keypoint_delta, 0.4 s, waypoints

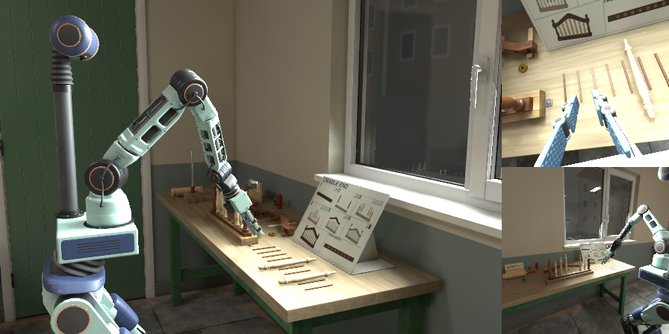R 20 491 1671, 46 84 28, 46 4 -89, 30. Base. Camera 592, 0 15 99, 100 0 0

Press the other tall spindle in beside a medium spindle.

R612501404450528468446527466 B500500500
